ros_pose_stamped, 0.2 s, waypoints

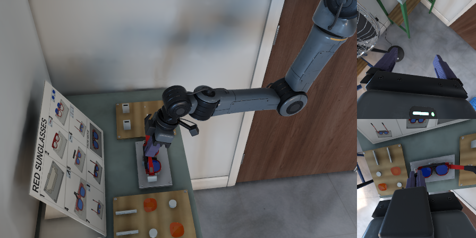R 432 -560 972, 26 -25 -93, -70 -71 -1, 7. L 477 45 1040, -10 -51 -85, -97 25 -4, 94. Base. Camera 951 -109 1811, -58 -40 -71, -60 80 4
right_pose: {position: {x: 0.4318, y: -0.5603, z: 0.9718}, orientation: {x: 0.910, y: -0.372, z: 0.171, w: 0.067}}
right_gripper: {position: 0.0068}
left_pose: {position: {x: 0.4771, y: 0.0447, z: 1.0404}, orientation: {x: 0.585, y: -0.764, z: 0.180, w: 0.205}}
left_gripper: {position: 0.0940}
base: {forward: 0.0000, left: 0.0000, turn_left: 0.000}

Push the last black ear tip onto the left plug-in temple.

right_pose: {position: {x: 0.4308, y: -0.5585, z: 0.9708}, orientation: {x: 0.910, y: -0.372, z: 0.171, w: 0.067}}
right_gripper: {position: 0.0000}
left_pose: {position: {x: 0.4756, y: 0.0465, z: 1.0402}, orientation: {x: 0.585, y: -0.764, z: 0.179, w: 0.205}}
